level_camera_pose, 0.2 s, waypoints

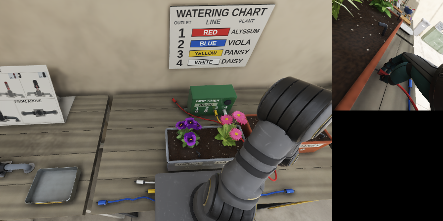R 457 668 237, -9 97 22, 99 11 -5, 9, tips 13 27 105, 22 48 106, 6 50 105. Base. Head -3 53. Camera 1559, 0 80 60, 100 0 0
R614667309491597522599511495009t500500500i500500500m500500500 B500500500 E500500

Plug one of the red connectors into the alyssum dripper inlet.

R614667312491597524599511493000t504522492i495486495m499493497
